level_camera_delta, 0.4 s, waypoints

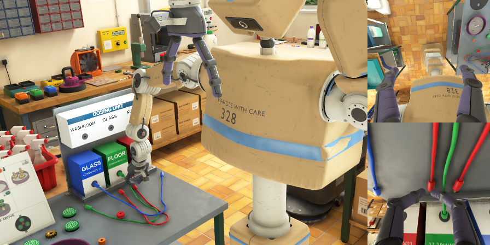R -267 825 1508, -23 87 43, -88 0 -48, 9, tips 0 -14 144, 0 11 143. L -1 197 743, 0 100 0, -65 0 76, 126, tips 0 75 146, 0 -74 147. Base. Camera 1660, -2 35 94, 100 7 0

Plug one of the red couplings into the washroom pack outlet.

R495519499500500500506t500499502i500504504 L500500500500500500500 B500500500
